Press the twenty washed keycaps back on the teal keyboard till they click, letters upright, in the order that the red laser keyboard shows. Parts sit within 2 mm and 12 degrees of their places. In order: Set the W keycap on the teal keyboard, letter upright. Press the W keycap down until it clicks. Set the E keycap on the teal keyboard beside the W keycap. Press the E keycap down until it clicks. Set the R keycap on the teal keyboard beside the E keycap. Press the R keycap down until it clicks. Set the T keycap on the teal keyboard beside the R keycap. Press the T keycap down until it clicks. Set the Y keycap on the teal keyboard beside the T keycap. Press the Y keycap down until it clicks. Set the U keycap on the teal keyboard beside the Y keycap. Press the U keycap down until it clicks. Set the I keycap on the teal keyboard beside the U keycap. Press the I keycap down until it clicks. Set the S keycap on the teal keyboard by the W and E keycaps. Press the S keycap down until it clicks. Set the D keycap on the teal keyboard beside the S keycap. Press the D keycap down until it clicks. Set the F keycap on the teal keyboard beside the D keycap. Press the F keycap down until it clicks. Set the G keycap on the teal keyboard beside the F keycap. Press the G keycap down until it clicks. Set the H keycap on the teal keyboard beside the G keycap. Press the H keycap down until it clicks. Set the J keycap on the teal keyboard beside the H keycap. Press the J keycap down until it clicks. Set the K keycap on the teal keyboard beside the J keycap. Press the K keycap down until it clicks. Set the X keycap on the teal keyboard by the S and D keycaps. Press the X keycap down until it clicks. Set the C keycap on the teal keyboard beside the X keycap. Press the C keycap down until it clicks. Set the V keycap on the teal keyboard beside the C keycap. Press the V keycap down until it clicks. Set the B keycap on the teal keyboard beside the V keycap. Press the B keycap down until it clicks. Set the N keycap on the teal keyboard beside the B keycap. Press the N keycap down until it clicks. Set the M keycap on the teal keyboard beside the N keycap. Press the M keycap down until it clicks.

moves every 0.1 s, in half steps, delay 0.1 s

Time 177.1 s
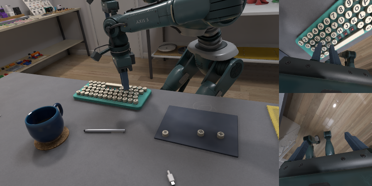C531 R460554496501600500458500591110e457511570 L479586399499600500471500596023e545518371

L580494415
L587496408e611506477
L589498407500498500500
L589498407
L591502408
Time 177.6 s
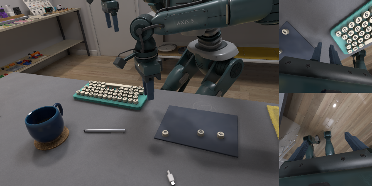C531 R460554496501600500458500591110e457511570 L501584376499600500470500595023e572520364

L589504407
L584508412
L575512419
L567516431499498497500
L557518443
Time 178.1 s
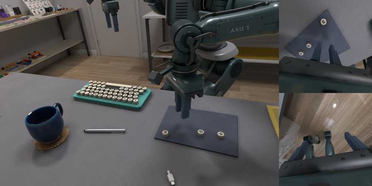C531 R460554496501600500458500591110e457511570 L523586353499600500470500595023e596526366

L541516457
L527514469
L516510482
L509508490
L504504495
